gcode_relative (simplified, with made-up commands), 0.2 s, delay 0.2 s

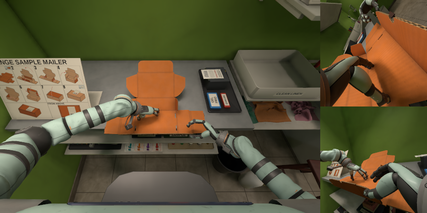R 341 -135 946, -1 92 -40, 94 15 32, 32, tips 12 18 105, 18 62 105, 3 61 106. L 446 60 893, 21 4 -98, -30 95 -2, 81, tips 14 9 102, 18 -85 105, 4 -90 105. Base. Head 0 54. Camera 66 -1 1526, 57 0 -82, 0 -100 0

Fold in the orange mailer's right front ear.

T1 G91 G1 X15.0 Y1.4 Z6.3 A0.1 B-3.2 C-0.4 S31.8
T2 G91 G1 X0.0 Y0.0 Z0.0 A0.0 B0.0 C0.0 S68.5
T2 M100 (thumb) 0.2 -1.0 0.8
